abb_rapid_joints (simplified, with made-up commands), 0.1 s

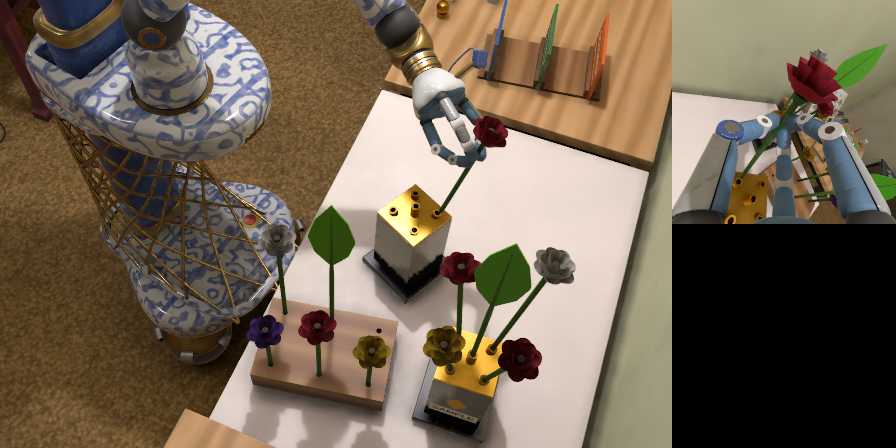R joints -39 29 -19 111 72 -49 43, 667 52 348, 85 -48 -22, -44 -88 19, 6, tips 0 -14 147, 8 5 146, -9 5 146. Torso joints 507. Base. Camera 901 -631 1239, -31 44 -84, 82 58 0
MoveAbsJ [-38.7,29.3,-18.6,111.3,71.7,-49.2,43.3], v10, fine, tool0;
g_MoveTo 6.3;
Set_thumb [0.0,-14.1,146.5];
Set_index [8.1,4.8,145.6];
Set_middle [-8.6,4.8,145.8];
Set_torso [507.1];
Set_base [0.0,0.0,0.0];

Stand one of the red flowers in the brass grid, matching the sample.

MoveAbsJ [-38.9,29.3,-18.5,111.8,71.6,-49.6,43.7], v20, fine, tool0;
g_MoveTo 0.0;
Set_thumb [0.0,-7.5,142.9];
Set_index [6.9,-0.1,143.8];
Set_middle [-7.4,0.2,144.4];
